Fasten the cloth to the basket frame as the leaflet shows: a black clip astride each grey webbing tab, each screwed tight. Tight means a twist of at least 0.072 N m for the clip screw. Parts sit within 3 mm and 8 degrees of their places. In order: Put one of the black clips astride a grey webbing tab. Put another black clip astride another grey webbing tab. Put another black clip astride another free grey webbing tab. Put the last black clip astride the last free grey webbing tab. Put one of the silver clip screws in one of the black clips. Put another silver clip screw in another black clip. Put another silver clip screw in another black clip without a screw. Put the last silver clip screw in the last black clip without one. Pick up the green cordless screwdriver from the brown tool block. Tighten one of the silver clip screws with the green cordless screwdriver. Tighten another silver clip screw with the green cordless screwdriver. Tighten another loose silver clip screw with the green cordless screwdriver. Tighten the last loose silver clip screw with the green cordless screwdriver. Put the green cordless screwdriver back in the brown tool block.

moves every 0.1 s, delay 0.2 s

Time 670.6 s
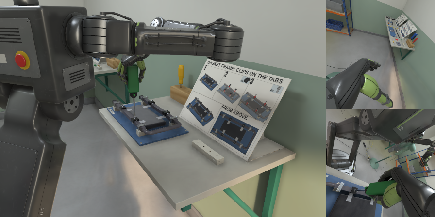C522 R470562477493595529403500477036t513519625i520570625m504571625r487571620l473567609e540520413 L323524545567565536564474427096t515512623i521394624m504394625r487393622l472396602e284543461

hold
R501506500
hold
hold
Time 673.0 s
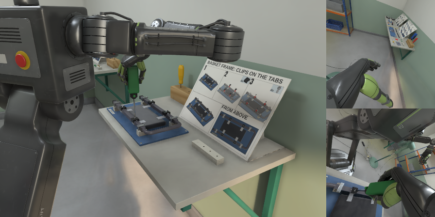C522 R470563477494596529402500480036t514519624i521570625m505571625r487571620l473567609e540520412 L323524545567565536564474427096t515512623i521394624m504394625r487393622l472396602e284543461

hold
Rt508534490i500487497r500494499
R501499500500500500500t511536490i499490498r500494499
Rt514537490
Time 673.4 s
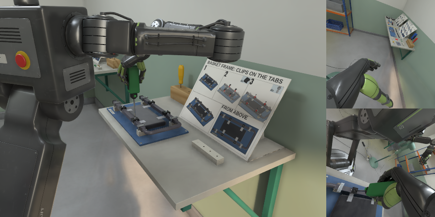C522 R470563477493596529402499479036t509517624i521567624m505570624r488572620l473567609e540520412 L323524545567565536564474427096t515512623i521394624m504394625r487393622l472396602e284543461

Rt515537489m499493499
Rt516537489
hold
R500499501501500499500t517537489
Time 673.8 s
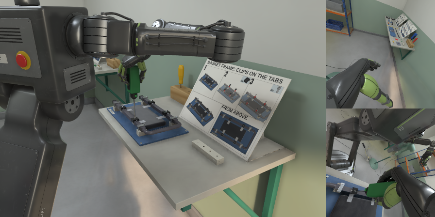C522 R470563477492596528403498477036t508517624i521566625m505571625r487573620l473567609e540520412 L324524545567565536564474427096t515512623i521394624m504394625r487393622l472396602e284543461

R501497501501493499500
R502496500500487499500t517537489
R502496500500483500500
R501495500501482500500i499486497m499491498
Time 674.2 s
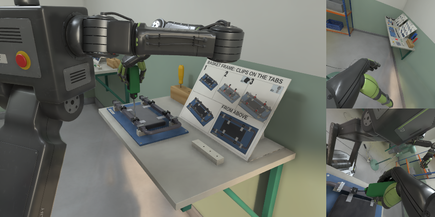C522 R470563477490596528405499468037t512518625i522568625m505571625r487573621l473567609e540521416 L324524545567565536564474427096t515512623i521394624m504394625r487393622l472396602e284543461

R501495499501482500500t509534489i499484495r500493498
R501495499500482500500t505532490i499482495
R501494499500482500500
R501494499500484500500t498530490i499480494r501495499
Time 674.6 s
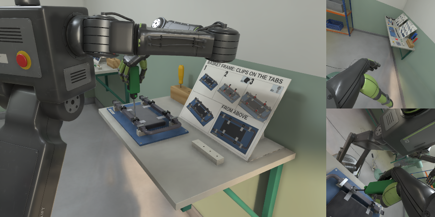C522 R471562478482596524418499443036t522521625i521572626m504571626r487569620l473567609e539522425 L324524546567565536564474427096t515512623i521394624m504394625r487393622l472396602e284543461

R501497499500490500500
Rt495530491i500479494m501492497
hold
Rt494530490i500480494
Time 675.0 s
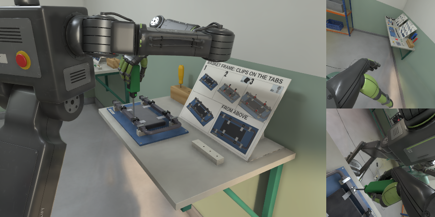C522 R471561478478596520430499428035t524521624i520572626m504570626r487567620l473567609e538523429 L324524545567565536564474427096t515512623i521394624m504394625r487393622l472396602e284543461

hold
Rt493531490
R500498498
hold
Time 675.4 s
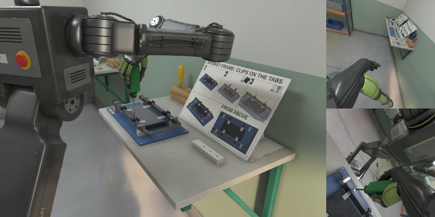C522 R471561478478596520430499428035t521520625i521571626m504570626r487568620l473567609e538523429 L324524545567565536564474427096t515512623i521394624m504394625r487393622l472396602e284543461

Ri499482495
hold
hold
R500488500500502500500t496532490e500493501
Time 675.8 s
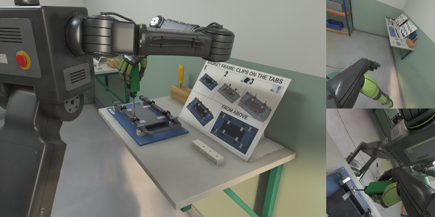C522 R471561477478596520430499428036t519520625i521571626m504571626r487569620l473567609e538523429 L324524545567565536564474427096t515512623i521394624m504394625r487393622l472396602e284543461

R498479503500505500500e501489501
R492479512501509500500
R487486520501512500500t495532490
R486492523501515501500
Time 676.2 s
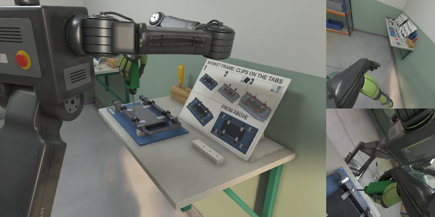C522 R470557478479596521428499431036t518520625i520571625m504571626r487570620l473567609e538520430 L324524545567565536564474427096t515512623i521394624m504394625r487393622l472396602e284543461

R487497521501517501500
R489499518502517500500
R489500516502517500500
R490500515502518500500
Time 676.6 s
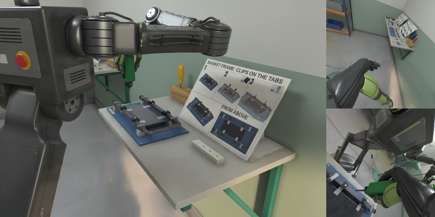C522 R464554489485595526413500450036t516520625i520571625m504571626r487571621l473567609e537519436 L324524546567565536564474427096t515512623i521394624m504394625r487393622l472396602e284543461

R490500515501517500500
R489499517501517501500e497495509
R488500519502517501500e496493510
R486501522502517500500
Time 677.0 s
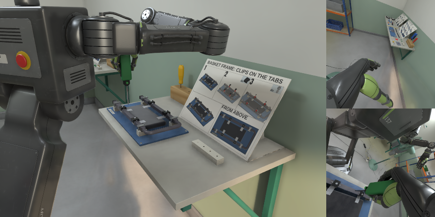C522 R460554495492595530404501471036t516520625i520571625m504571626r487571621l473567609e536519438 L324524545567565536564474427096t515512623i521394624m504394625r487393622l472396602e284543461

R484502524502515500500
R488508520501511500500
R492509513501508500500
R497506505
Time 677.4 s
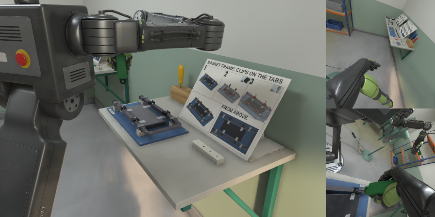C522 R454556505499595533400501495036t515520625i520571625m504571626r487571621l473567609e534517445 L324524545567565536564474427096t515512623i521394624m504394625r487393622l472396602e284542461

hold
R501499498
Rt497532490i500483496
R500499498
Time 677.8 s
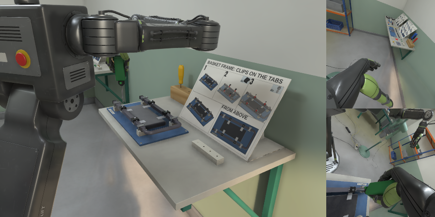C522 R452559510501594533400501502036t515520625i520571625m504571626r487571621l473567609e532518448 L324524546567565536564474427096t515512623i521394624m504394625r487393622l472396602e284542461

R499500497
R499502495
R499501496
hold
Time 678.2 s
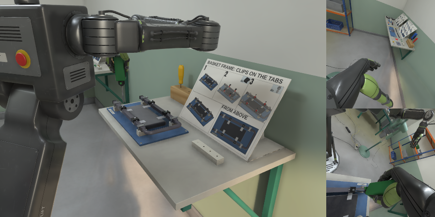C522 R452559509501594533400501502036t515520625i521570626m504571626r487571621l473567609e533518448 L323524546567565536564474427096t515512623i521394624m504394625r487393622l472396602e284542461

hold
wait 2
R501499498
R501501498
R500504498
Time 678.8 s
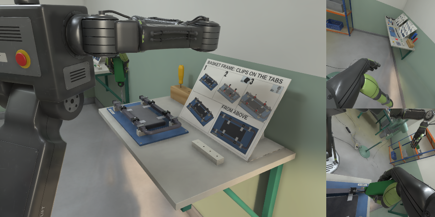C522 R451560509501594533400501502036t515520625i521570626m504571626r487571621l473567609e533518448 L323524546567565536564474427096t515512623i521394624m504394625r487393622l472396602e284542461

R500505499
R500505499
R501506499
R501507498500501499500
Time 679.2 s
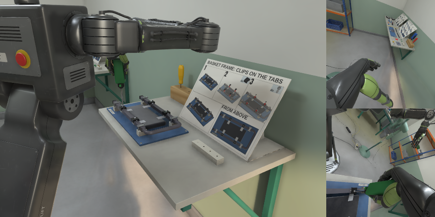C522 R451562509501594533400501502036t514520625i521570626m504571626r487571621l473567609e532519448 L324524545567565536564474427096t515512623i521394624m504394625r487393622l472396602e284542461

R501506498t501532490m500490496
hold
R502507499
hold
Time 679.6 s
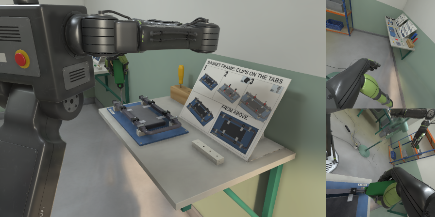C522 R451562509502594534400501503036t513519624i521570626m504571625r487572621l473567609e532520448 L323524545567565536564474427096t515512623i521394624m504394625r487393622l472396602e284542461

Rt503533490i500485496m500491497r501493498
R502507499
hold
R502507498499501500500
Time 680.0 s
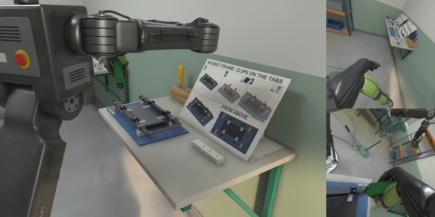C522 R451562509502594535400501503036t513519624i521569625m504571625r487571621l473567609e532520448 L323524545567565536564474427096t515512623i521394624m504394625r487393622l472396602e284542461

R502507498
hold
R502507499
hold
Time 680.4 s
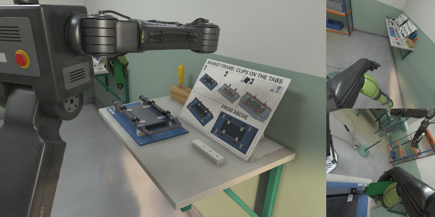C522 R451563509502594535400500504036t513519624i521569625m504571625r487571620l473567609e533520448 L323524545567565536564474427096t515512623i521394624m504394625r487393622l472396602e284542461

R502507499
Rt504533490
R502507499
hold
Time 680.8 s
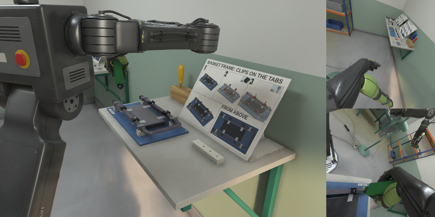C522 R451563509502594535400500504036t513519624i521569625m504571625r487571620l473567609e532520448 L323524545567565536564474427096t515512623i521394624m504394625r487393622l472396602e284542461

R502507499498501499500
hold
hold
R502507498
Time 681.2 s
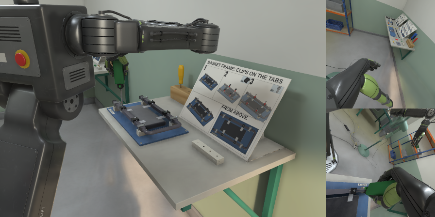C522 R451563509502594534400501505036t514519624i521569625m504571625r487571620l473567609e532520448 L323524545567565536564474427096t515512623i521394624m504394625r487393622l472396602e284542461

hold
R502507499
R502507499499501500500
hold
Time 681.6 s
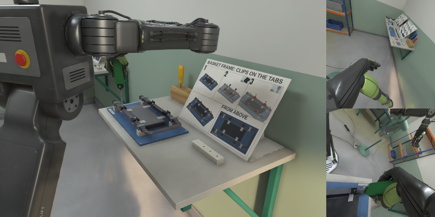C522 R451563509503594534400501505036t514519625i521569625m504571625r487571620l473567609e532520448 L323524545567565536564474427096t515512623i521394624m504394625r487393622l472396602e284542461

R502507498t504533490r501494499
hold
R502507499
hold
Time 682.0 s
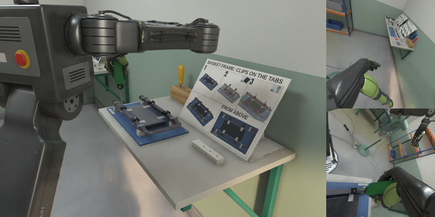C522 R451563509503594534400501505036t514519625i521570626m504571625r487571620l473567609e532520448 L323524545567565536564474427096t515512623i521394624m504394625r487393622l472396602e284542461

hold
R502507499499501500500
Rt508534490i499486496
R501499499500500500500
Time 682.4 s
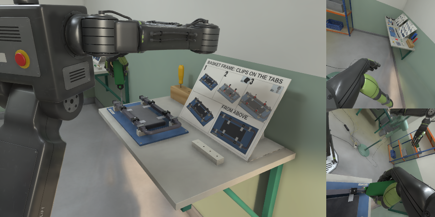C522 R450563509502594534400501505036t512519624i521569625m504571625r487572620l473567609e532520448 L323524545567565536564474427096t515512623i521394624m504394625r487393622l472396602e284542461

Rt513535490i499489497r501493498
R501499499
Rt516537489i499491498m500492498
hold
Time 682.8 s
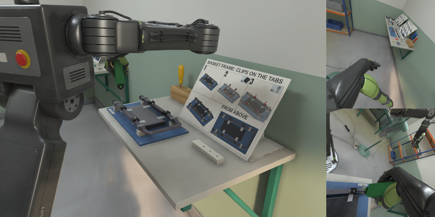C522 R451564509501594535400500503036t508517624i521566624m505571624r488573620l473567609e532520448 L324524546567565536564474427096t515512623i521394624m504394625r487393622l472396602e284542461

Rt517537489r500493499
R501497498500496500500
R503496498500488500500t518537489m499492498
R503495498500483500500
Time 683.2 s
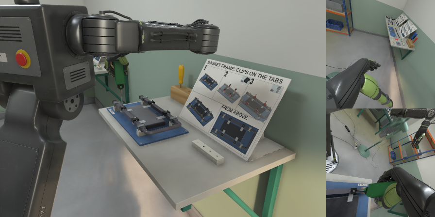C522 R450563509501594534400500502037t509517624i521567625m505571625r488573620l473567609e532521448 L324524545567565536564474427096t515512623i521394624m504394625r487393622l472396602e284542461

R503495498500482500500i499487497
R502495498501482500500
R502495498501482501500t507532489i498483495m500490497r500493498
R502495498500482501500t503531490i498481494
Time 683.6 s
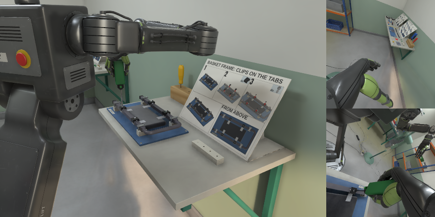C522 R451563509493594533402500478036t518520625i522571626m505572625r487572621l473567609e531522450 L324524546567565536564474427096t515512623i521394624m504394625r487393622l472396602e284543461

R502494499500482501500t499530491i499479494
R501494499500487501500e495498509
Rt495529491r501496499
hold
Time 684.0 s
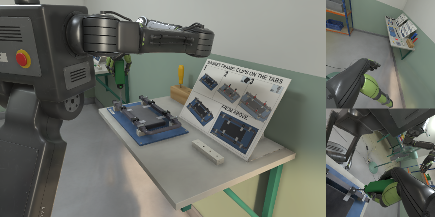C522 R452562509484594530412500452035t525522624i520572626m504570625r487567619l473567609e529524455 L324524545567565536564474427096t515512623i521394624m504394625r487393622l472396602e284543461

Rt493530491
hold
hold
R502485500500501500500t494531490i500480494
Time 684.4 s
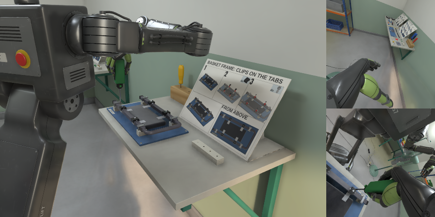C522 R452561509482594529414500448035t523521624i520572626m504570625r487568620l473567609e528523455 L324524545567565536564474427096t515512623i521394624m504394625r487393622l472396602e284543461

R507473502500503500500
R519469509501507500500t494531490i500481495r501496499
R532472516500512500500
R541477521500515500500e507486489
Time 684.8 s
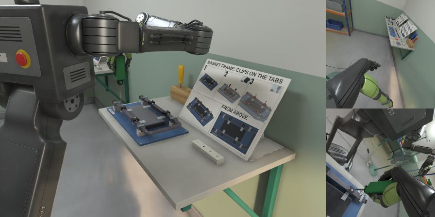C522 R454555510483594530413500451036t520520625i520571626m504570625r487569620l473567609e529520454 L323524546567565536564474427096t515512623i521394624m504394625r487393622l472396602e284542461

R543484522500517500500
R538489519500519500500t495532490i500482495
R533492517500519500500
R530494515500519499500
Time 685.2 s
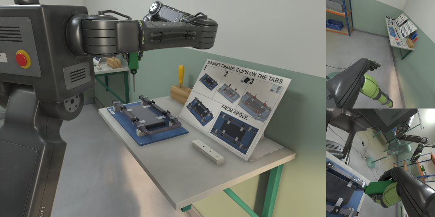C522 R471547520490594532404499473036t518520625i520571626m504571625r488570620l473567609e532516450 L324524545567565536564474427096t515512623i521394624m504394625r487393622l472396602e284543461

R528495514500519499500
R526496513500519500500
R525497513500519500500
R524498513500519500500
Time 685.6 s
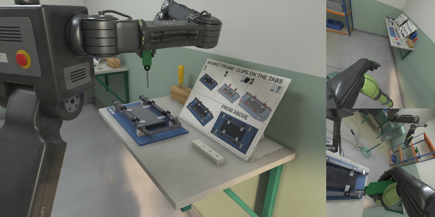C522 R482545526499594533400500497036t516520625i521571626m504571625r488571620l473567609e533515447 L324524545567565536564474427096t515512623i521394624m504394625r487393622l472396602e284543461

R524498512500519500500e502494495
R524498512500519500500e502494495
R524498512501519500500e501495498
R525499513500519500500e500496500
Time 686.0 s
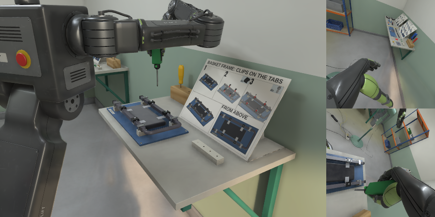C522 R493545532508595531403500526036t516520625i521571626m504571625r488571620l473567609e534514445 L324524545567565536564474427096t515512623i521394624m504394625r487393622l472396602e284543461

R526500514500519500500e499496502
R528501515500519500500
R530502516501518499500
R535503519501518499500
